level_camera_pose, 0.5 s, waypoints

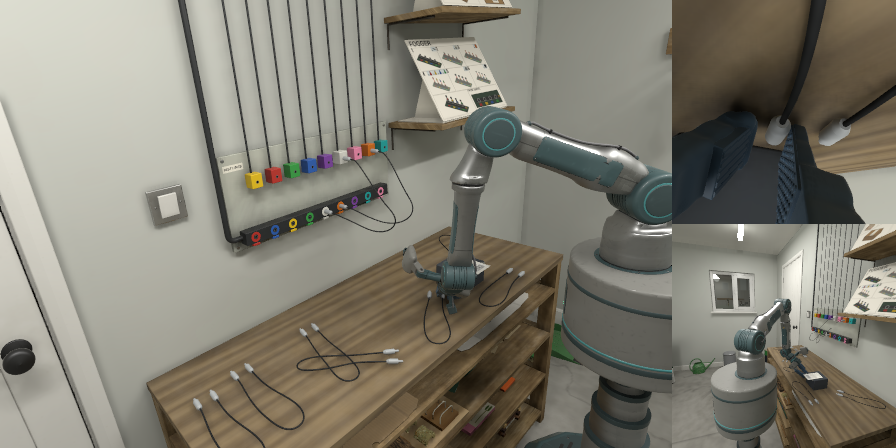R 276 695 1159, 1 64 77, -94 -26 23, 20. Base. Camera 716, -3 35 94, 100 9 0
R569674540501564577406474523020 B500500500

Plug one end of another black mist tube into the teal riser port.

R569674540501564577406474523000
